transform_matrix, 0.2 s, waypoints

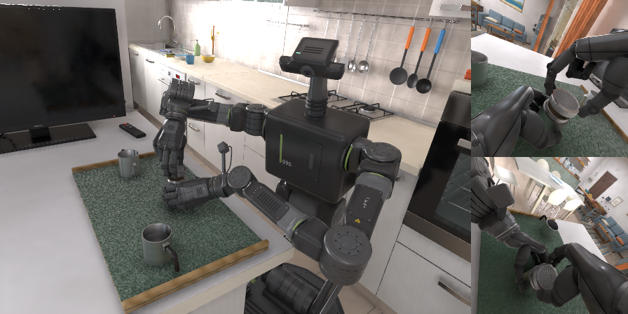R 429 -204 122, -1 0 -100, 83 56 0, 51, tips 15 10 125, 23 76 125, 5 77 125, -10 43 56, -22 42 51. L 429 -205 57, -13 -87 -47, -99 15 0, 52, tips 15 -12 124, 21 -79 125, 4 -80 125, -12 -78 122, -27 -87 110. Base. Camera 895 447 561, -66 -60 -45, -69 72 6
right matrix: -0.557 0.831 -0.007 0.429 0.831 0.557 0.005 -0.204 0.008 -0.003 -1.000 0.122; gripper: 0.051; thumb: 0.015 0.010 0.125; index: 0.023 0.076 0.125; middle: 0.005 0.077 0.125; ring: -0.010 0.043 0.056; little: -0.022 0.042 0.051
left matrix: -0.075 -0.988 -0.132 0.429 -0.462 0.152 -0.873 -0.205 0.883 -0.004 -0.468 0.057; gripper: 0.052; thumb: 0.015 -0.012 0.124; index: 0.021 -0.079 0.125; middle: 0.004 -0.080 0.125; ring: -0.012 -0.078 0.122; little: -0.027 -0.087 0.110
base: 0.000 0.000 0.000

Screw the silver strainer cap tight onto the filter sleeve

right matrix: -0.557 0.831 -0.017 0.431 0.831 0.557 0.007 -0.202 0.015 -0.010 -1.000 0.118; gripper: 0.037; thumb: 0.018 0.049 0.115; index: 0.022 0.057 0.121; middle: 0.005 0.058 0.119; ring: -0.010 0.044 0.056; little: -0.021 0.042 0.051
left matrix: -0.071 -0.988 -0.135 0.429 -0.461 0.152 -0.874 -0.205 0.884 0.000 -0.467 0.056; gripper: 0.037; thumb: 0.016 -0.049 0.115; index: 0.020 -0.058 0.122; middle: 0.004 -0.069 0.123; ring: -0.013 -0.073 0.121; little: -0.028 -0.088 0.110
